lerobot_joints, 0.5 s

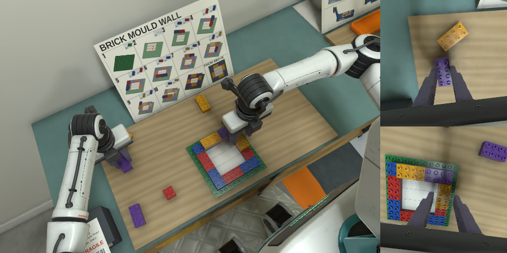R joints 87 27 -83 108 -91 96 -95, 404 -71 86, 0 0 -100, -8 -100 0, 45. L joints 91 40 -93 74 92 -88 32, 561 276 61, 0 0 -100, -2 -100 0, 30. Torso joints 321. Base. Camera 206 196 834, 39 -19 -90, -56 -83 -6
{"right_j1.pos": 87.0, "right_j2.pos": 26.6, "right_j3.pos": -83.1, "right_j4.pos": 107.7, "right_j5.pos": -91.1, "right_j6.pos": 96.2, "right_j7.pos": -94.5, "right_grip.pos": 35, "left_j1.pos": 91.3, "left_j2.pos": 40.3, "left_j3.pos": -93.4, "left_j4.pos": 73.9, "left_j5.pos": 91.7, "left_j6.pos": -87.7, "left_j7.pos": 32.4, "left_grip.pos": 24, "t1.pos": 321.1, "forward.pos": 0.0, "left.pos": 0.0, "turn_left.pos": 0.0}

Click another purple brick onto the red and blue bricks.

{"right_j1.pos": 88.4, "right_j2.pos": 33.8, "right_j3.pos": -81.4, "right_j4.pos": 96.7, "right_j5.pos": -90.5, "right_j6.pos": 97.7, "right_j7.pos": -108.4, "right_grip.pos": 60, "left_j1.pos": 96.7, "left_j2.pos": 38.0, "left_j3.pos": -91.7, "left_j4.pos": 89.1, "left_j5.pos": 95.4, "left_j6.pos": -92.5, "left_j7.pos": 49.1, "left_grip.pos": 0, "t1.pos": 320.5, "forward.pos": -0.1, "left.pos": 0.1, "turn_left.pos": 0.0}
